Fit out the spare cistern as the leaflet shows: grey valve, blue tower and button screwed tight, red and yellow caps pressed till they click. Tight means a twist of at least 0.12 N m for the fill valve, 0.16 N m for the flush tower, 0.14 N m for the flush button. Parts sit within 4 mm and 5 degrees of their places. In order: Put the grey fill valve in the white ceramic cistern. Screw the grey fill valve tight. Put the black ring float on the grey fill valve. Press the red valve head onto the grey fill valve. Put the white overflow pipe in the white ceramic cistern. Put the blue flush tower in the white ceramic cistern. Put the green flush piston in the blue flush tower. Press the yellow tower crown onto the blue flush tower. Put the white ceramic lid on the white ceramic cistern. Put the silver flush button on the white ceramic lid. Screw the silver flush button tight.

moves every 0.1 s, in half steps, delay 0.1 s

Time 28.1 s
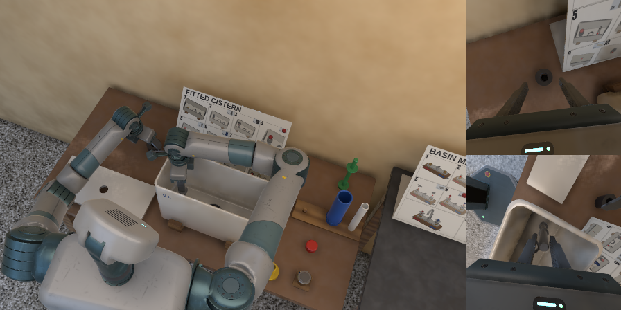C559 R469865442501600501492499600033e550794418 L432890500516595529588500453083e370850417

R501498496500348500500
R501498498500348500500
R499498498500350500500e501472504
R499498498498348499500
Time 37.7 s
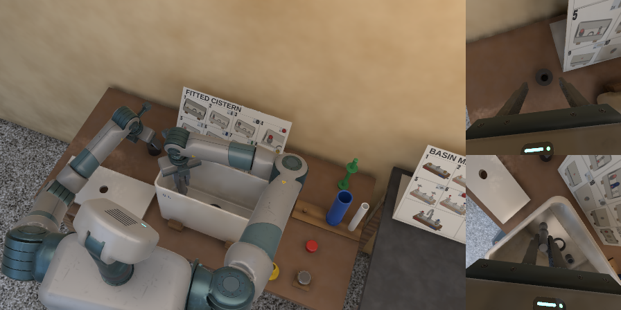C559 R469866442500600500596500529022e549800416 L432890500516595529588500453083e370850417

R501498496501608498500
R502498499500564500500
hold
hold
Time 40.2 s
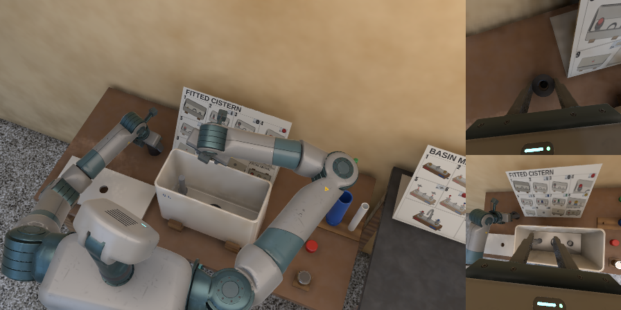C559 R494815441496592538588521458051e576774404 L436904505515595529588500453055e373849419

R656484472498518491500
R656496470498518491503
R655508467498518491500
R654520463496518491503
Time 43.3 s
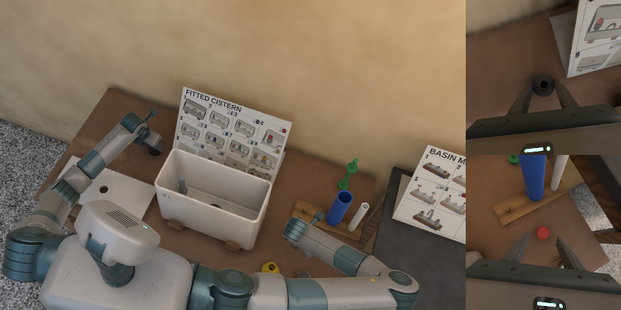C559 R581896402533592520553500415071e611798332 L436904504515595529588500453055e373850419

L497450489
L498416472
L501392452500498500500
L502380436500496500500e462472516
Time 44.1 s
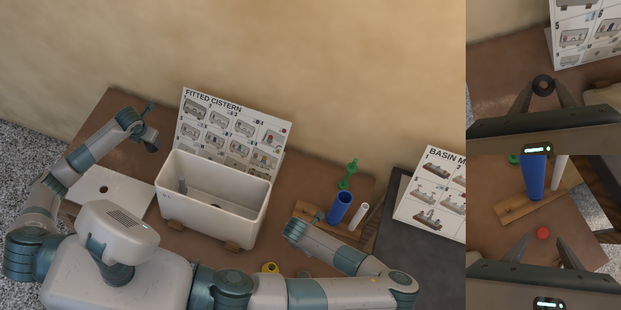C559 R581896402533592520553500415071e611797332 L437878492514594530589501455055e364844422

L500372421e443382563
L500372421496496499500e449376560
L500372421496496501500e458364561
L504374422496496501500e468356560
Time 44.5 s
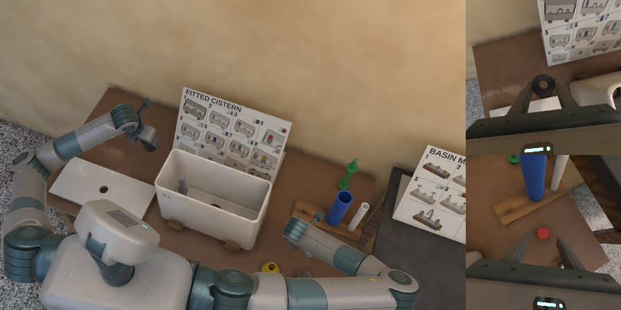C559 R581896402533592520553500415071e611798332 L437858481514594531590501457055e354827431

L508374421498496501500e480348557
L515376419498496499500e492344552
L522378415498496499500e505340547
L533384412496496499500e523334544
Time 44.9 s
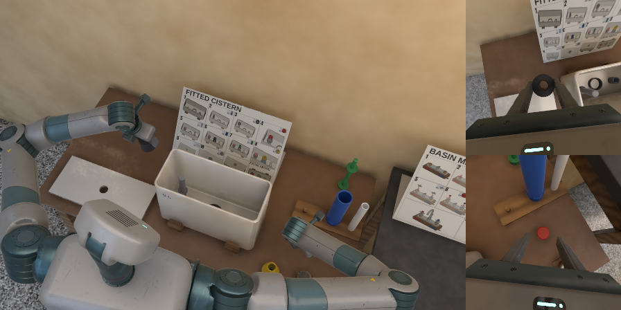C559 R581896402533592520553500415071e611797332 L439839469513594531591501459055e350805439

L546392411496496499500e545342540
Re498502506 L566412413498496499500e570354539
L587434415498496499500e602390537
L604470421498496501500e624430533
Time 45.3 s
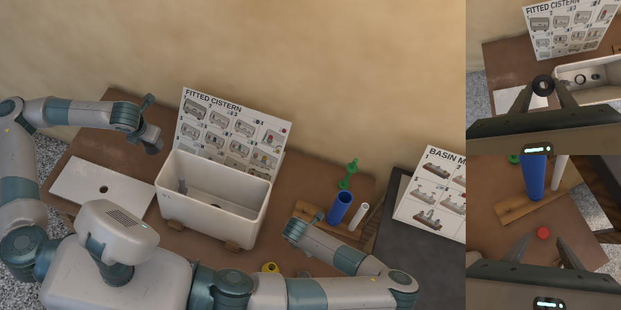C559 R581896402533592520553500415071e611797332 L447823456513594531592500461055e355781446

L612504428498496499500e630448527
L600546441500496500500e617480519
L582574455500496500500
L550584471
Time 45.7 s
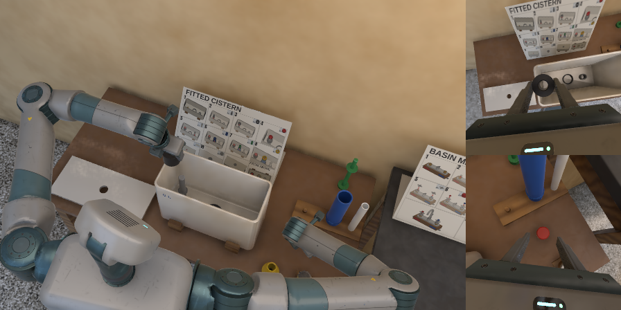C559 R581896402533592520553500415071e611797332 L464824446511595530593501463055e374771451

L526574482
L509548492501498498500
L502526494
hold
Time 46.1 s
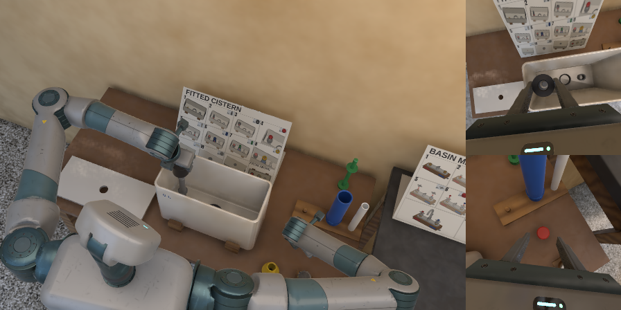C559 R581896402533592520553500415071e611798332 L469835443511595530593501464055e382777452

hold
hold
hold
L496522499
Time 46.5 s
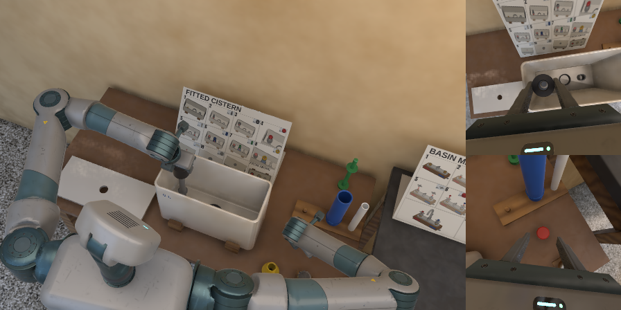C559 R581896402533592520553500415071e611798332 L469836443511595531594501465055e383778452

L494544498
L495558496
L495558496501500498500
L497552497
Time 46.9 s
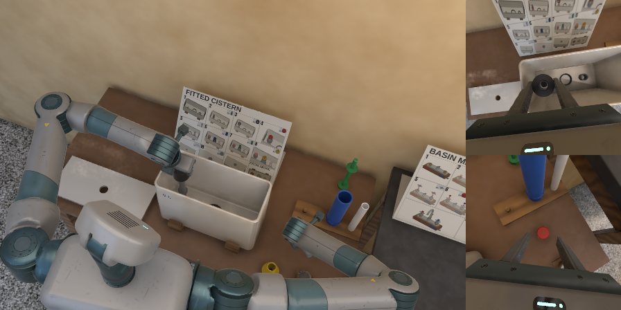C559 R581896402533592520553500415071e611798332 L469843443511595530594501465055e382781452

L497554497
L498562499
L498572499e496544493
L498576499
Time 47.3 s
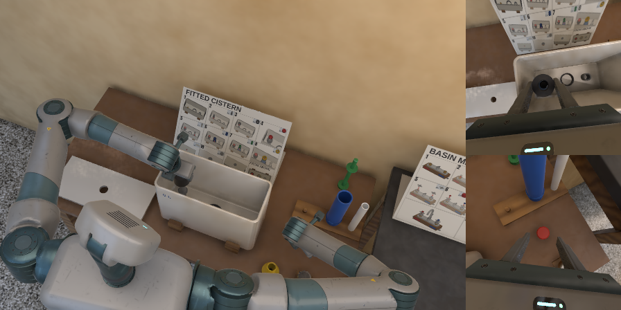C559 R581896402533592520553500415071e611798332 L469852443512595531594500465055e381788451

L497572497
L497566497
L497560497
L499550498
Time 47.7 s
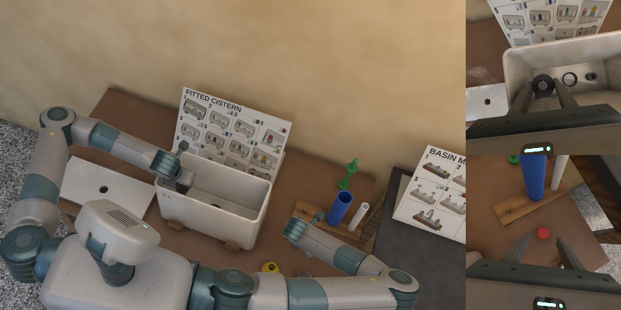C559 R581896402533592520553500415071e611797332 L469863443511595531594500465055e381795450

L499542498
L498526499
hold
hold
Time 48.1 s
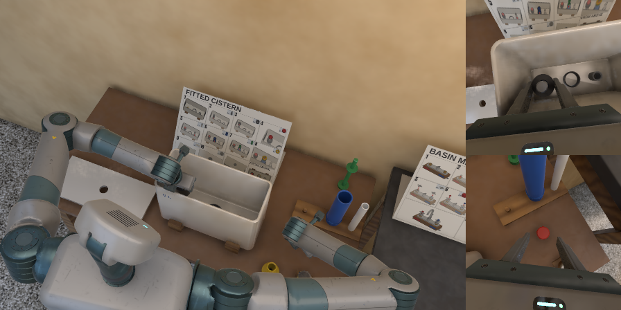C559 R581896402533592520553500415071e611797332 L469869443512594531594500465055e381800448

hold
L498498499
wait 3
L498498499500500500511
hold
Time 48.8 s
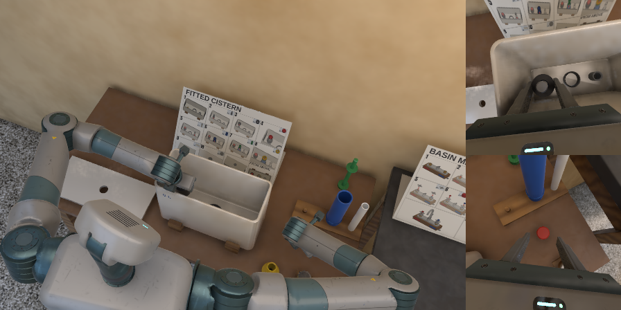C559 R581896402533592520553500415071e611797332 L469869443512595531594500465055e381800448

hold
hold
hold
R503512503 L495480490
R509528507 L492456483
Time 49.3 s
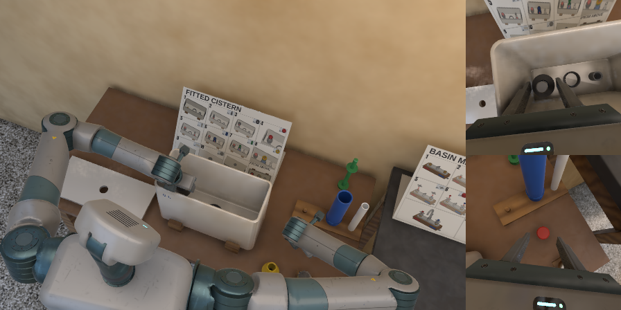C559 R581896402533592520553500415071e611797332 L469869443511595530594500465066e381800448

R516548511 L489422472501504498500
R520558512 L487392465499508496503
R518558511 L490372468500518492500e473422513
R516548511 L490364476503530488500e458416509
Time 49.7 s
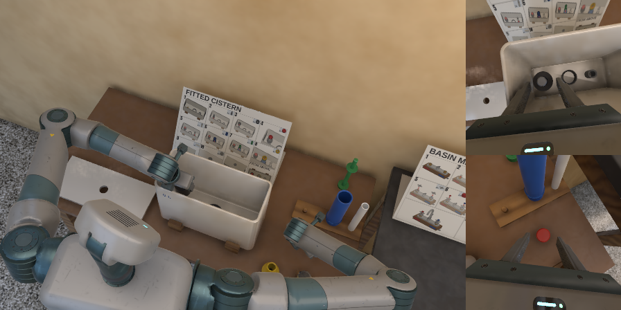C559 R583902404533592520553500415071e610800333 L468860440513594530593499463069e380795449

R511532505 L483362493507540491500e440404506
R505516504502500499460 L467364507508546500504e434398500
R500506500502500499460 L438384526512546510500e419404492
R498502499500500500460e500504500 L411410541513546518503e401418482
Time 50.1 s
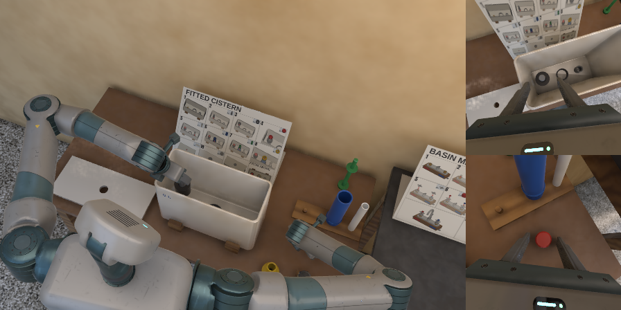C559 R586908405533592520553500415071e609802335 L466839438522593530585497447073e373781450

R498500499500500500487e498500506 L390454552516544523500e385448471
L378492557516544525500e377474463
L377532559515542527500
L382558558513542527504
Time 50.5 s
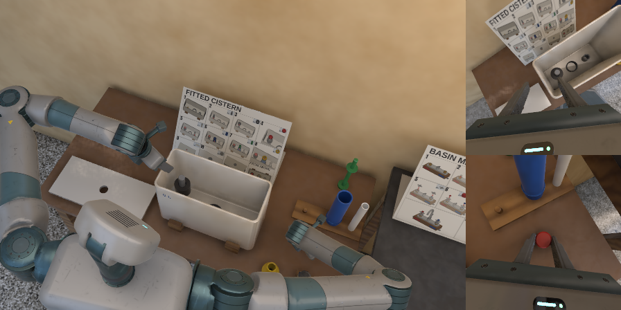C559 R586909405533592521553500415041e609803335 L451829445520593532569510428076e356771447

L387578553513544529500
L393590548513544527500
L398600546513544527500e419538454
L402604545511544526505
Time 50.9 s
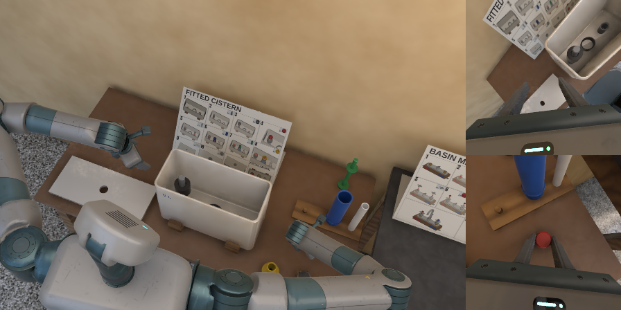C559 R586909405533592521553500415041e610803335 L434840453514593534548524415080e340775440

L406610544509546527500
L409614541509546527500
L414612538503544526500
L418608533497542526500
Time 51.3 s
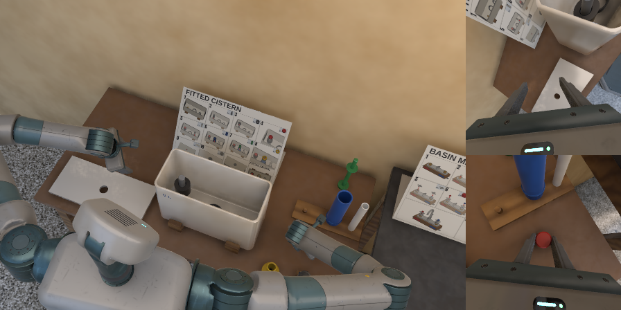C559 R586909405533592521553500415041e609802335 L419856460510593536522533408085e329781433

L423600528487540523500
L429596523477538523500
L432592520472538519500e500504500
L437590517466536515500
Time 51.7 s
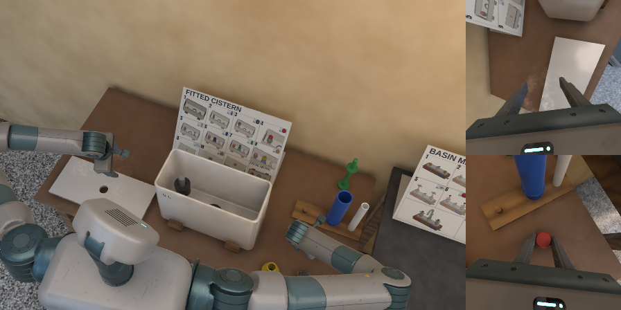C559 R585909405533592521553500415041e609802335 L407873465504595530497530405085e324785429

L446590514465536513500
L456592508466536509500
L472584502471532506500
L484570498476526504500
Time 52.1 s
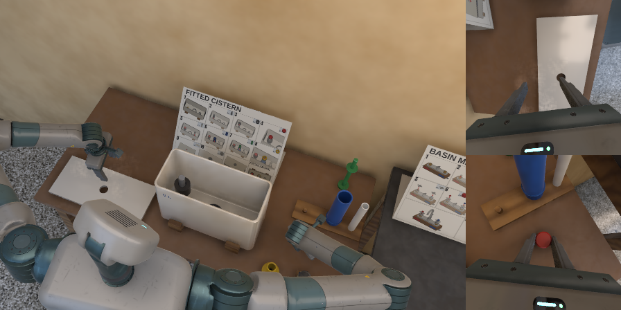C559 R585909405533592521553500415041e609803335 L398888468501599511476511403085e326786430

L492546498485516502500
hold
L499508498
hold
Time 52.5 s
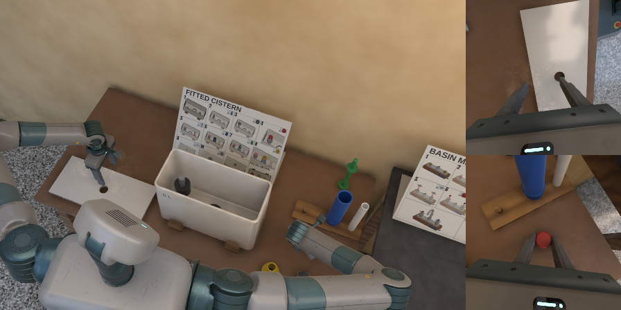C559 R585909405533592521553500415041e609803335 L396897468500600500465500406085e329790432

hold
hold
R496474499500498500500
R491446502500494500500
R479406507500486500500
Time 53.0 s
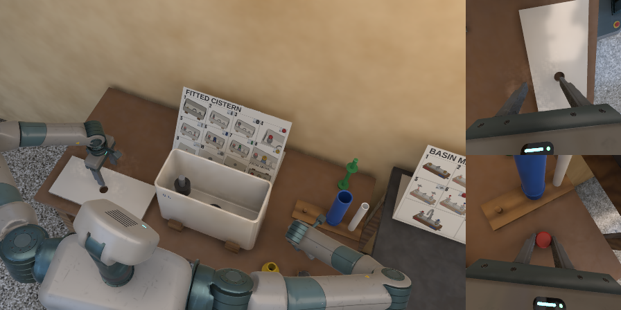C559 R585908405533592520553500415041e609802335 L396897468500600500465500406085e329791432

R466380511500478500500
R456364515500472500500
R449358517500468500500
R447358518500468500500e509452496
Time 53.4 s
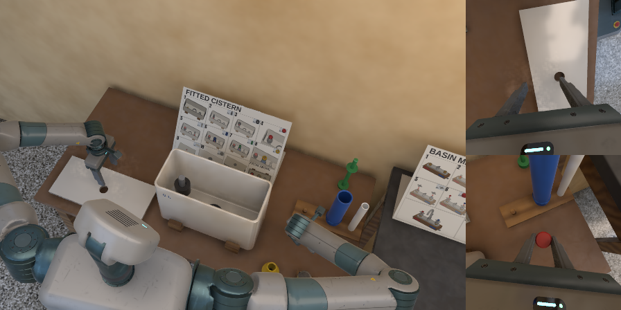C559 R581892407531592524561500421041e611796332 L396897468500600500465500406085e329790432

R445358518500466500500e508450502
R445356518500466500500
R445356518500466500500
R441358518500468500500
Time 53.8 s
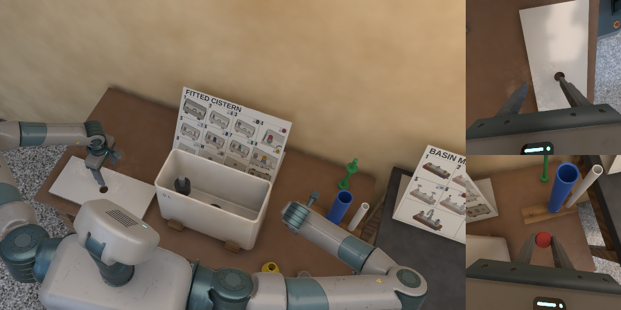C559 R573870410526592529574500433041e613788331 L396897468500600500465500406085e329790432

R436362519500468500500
R427366523500468500500
R418372526500466500500
R406380529500466500500e484472593
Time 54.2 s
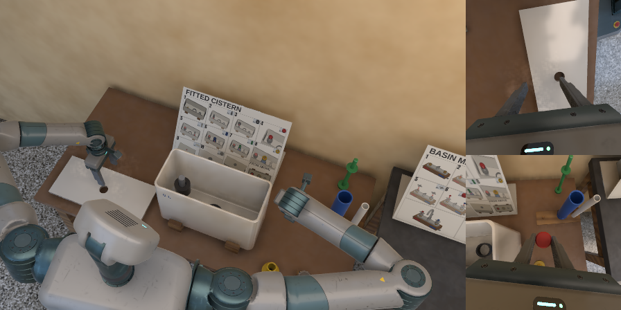C559 R564849413521592533584500446041e613783334 L396897468500600500465500406085e329790432

R395390532498466499500e478468614
R384406535498466499500e469466631
R374422539500466500500
R365444543500466500500
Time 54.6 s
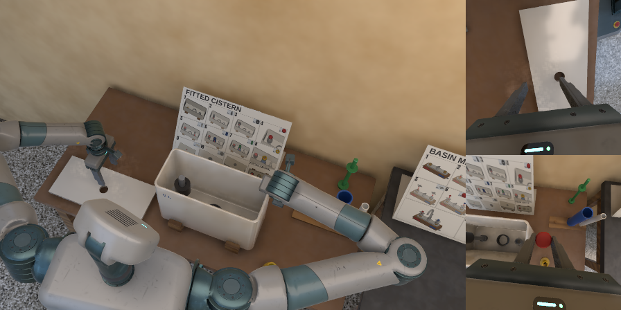C559 R548831418515592536593500463041e610778350 L396897468500600500465500406085e329790432

R359462543500468500500
R354480546500468500500e423494655
R350494545500468500500e412498649
R349504546502466501500e404504639
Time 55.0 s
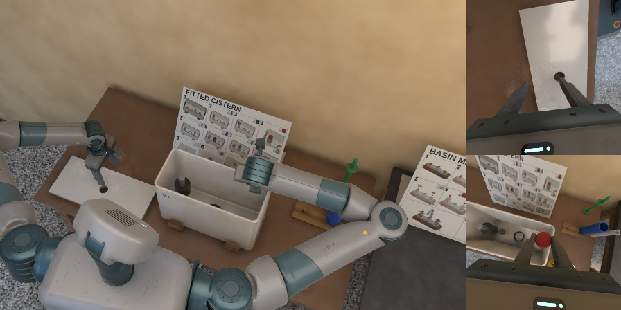C559 R527824425508592538598500480041e601776373 L396897468500600500465500406085e329790432

R350512545502466501500e401514628
R352520543501466502500e401518613
R352524543501466502500
R354530544501466502500
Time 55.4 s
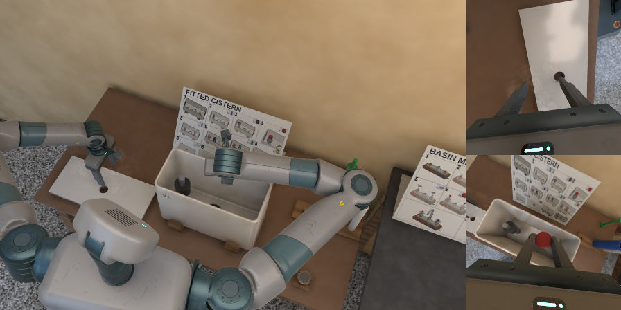C559 R504826432502592539600499497041e586777394 L396897468500600500465500406085e329790432

R355536542501466502500
R359542541502466501500
R369546537502468501500
R401552528502474501500e430538542
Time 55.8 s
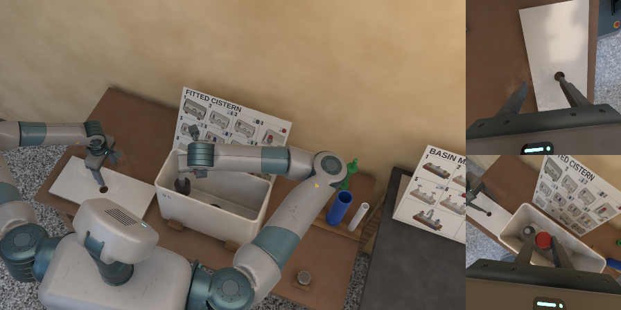C559 R482831439494592538599500515041e569781409 L396897468500600500465500406085e329790432

R437552517501480502500e459538520
R471540506501486502500e489528503
hold
R501508498
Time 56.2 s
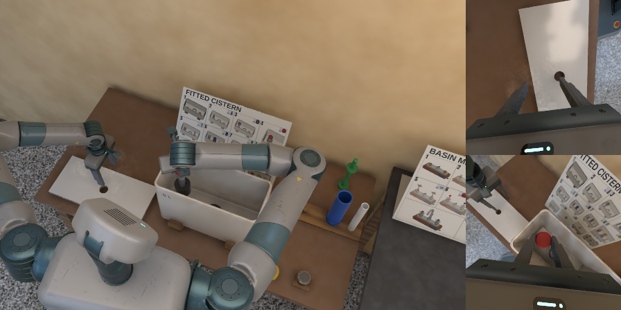C559 R468839443490592537596500527041e559786414 L396897468500600500465500406085e329790432

hold
hold
hold
hold
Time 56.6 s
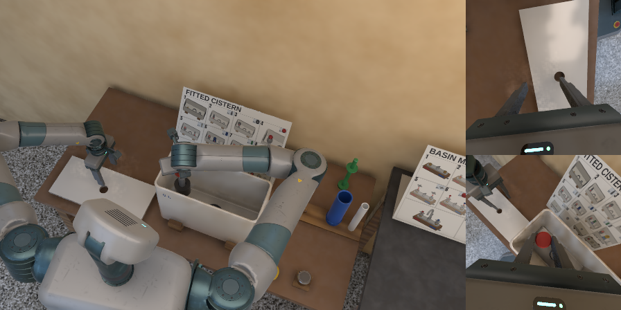C559 R468840443489592538596500529041e560787414 L396897468500600500465500406085e329790432

hold
R505498497
hold
R505498497
hold
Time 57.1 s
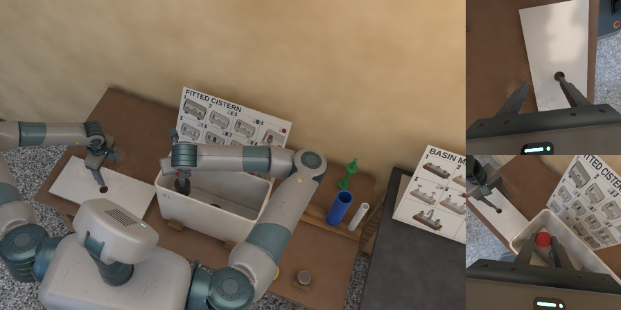C559 R468840443489592538596500529041e560787413 L396897468500600500465500406085e329790432

hold
hold
R501520496
R501542496
R502556494
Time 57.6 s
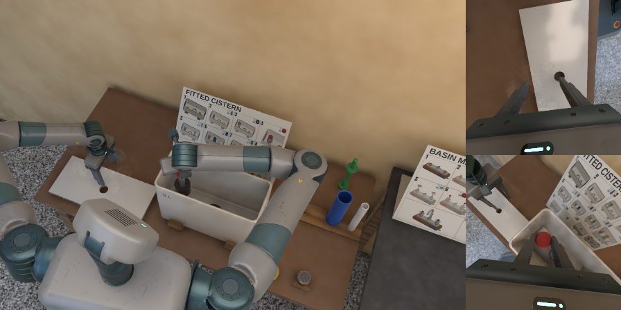C559 R468841443489592538596500529041e560788413 L396897468500600500465500406085e329790432

R501556496500500500500
R501546496
R501540496
R501534496
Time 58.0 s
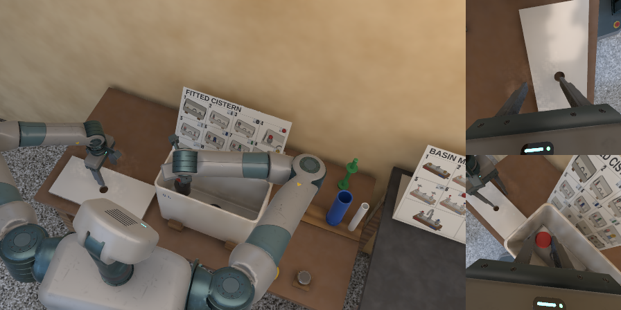C559 R468849443489592537596500529041e560794412 L396897468500600500465500406085e329790432

R501534496
R502534494
R502536494
R502536494
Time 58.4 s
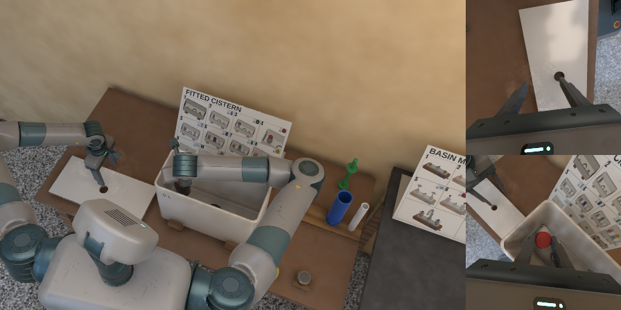C559 R468853443488592539596500529041e561797411 L396897468500600500465500406085e329790432

R502526494e499510498
R502514494e498498501
R502504494
R502496494
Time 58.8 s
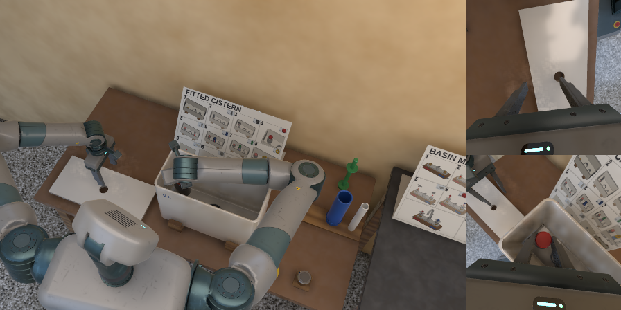C559 R468855443488591539596500529041e561798411 L396897468500600500465500406085e329791432

R502490494
hold
hold
hold
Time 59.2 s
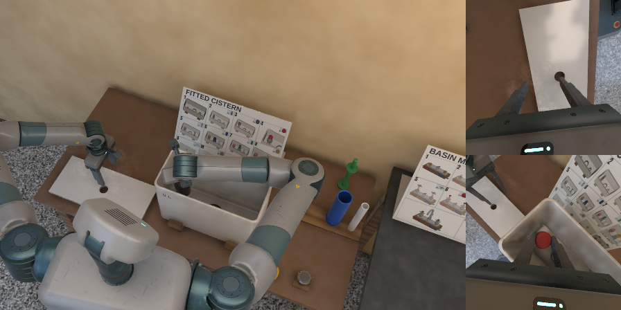C559 R468855443489592537596500529041e560797411 L396898468500600500465500406085e329791432

hold
hold
R501498496
hold
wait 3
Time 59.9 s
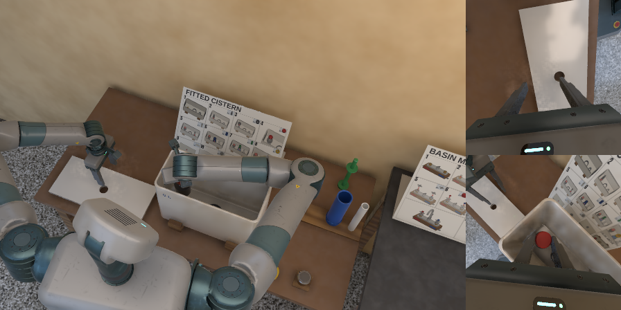C559 R468855443489592538596500529041e560797411 L396897468500600500465500406085e329790432

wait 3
R501498498500500500515
hold
hold
R502498499
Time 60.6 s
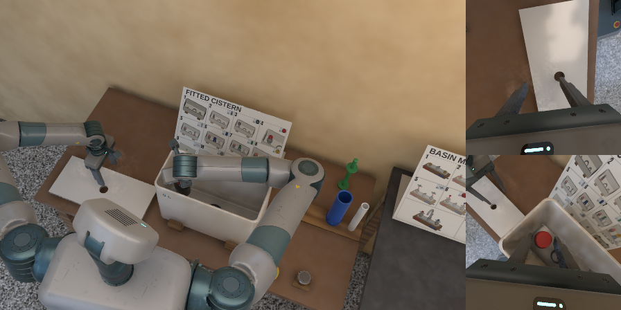C559 R468855443489592538596500529056e560797411 L396897468500600500465500406085e329790432

R504492495
R508468486499502502500
R523442477499508502500
R558430473496520505500
R596430476496534505500
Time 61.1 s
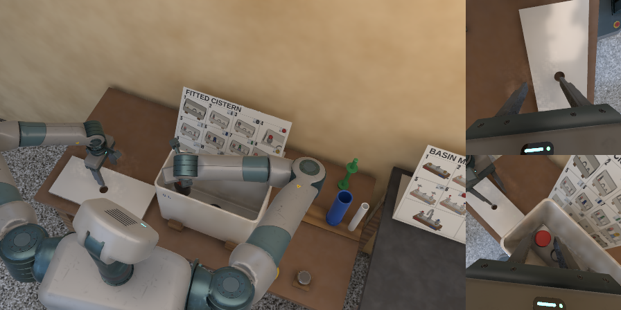C559 R469852442489592537596500528056e561795411 L396897468500600500465500406085e329790432

R629440479494544507500e595462438
R645446481496548505500e602460425
R651452481496550505500e603464415
R654458479496552505500e604468405
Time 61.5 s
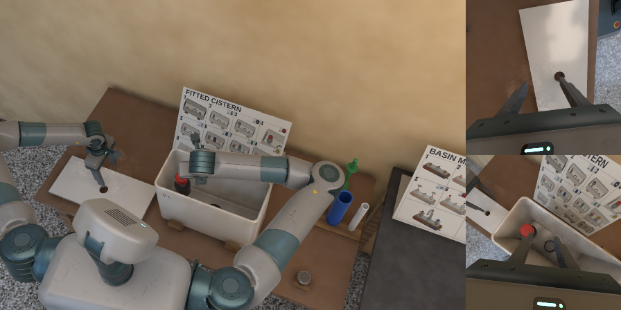C559 R486841439493592537600504508056e574789403 L396897468500600500465500406085e329790432

R655462482498552506500
R655468482499552504500 L501498498
R655474480499552504500
R657480480499552504497
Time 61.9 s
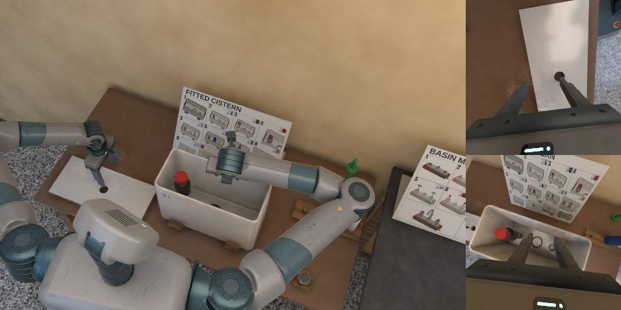C559 R510835436500593537598507481056e590785388 L396897468500600500465500406085e329790432

R658484479501552504500e572484379
R659488481501552502500e566486379
R657494480503552503500e554484382
R657498480503552503500e547486385
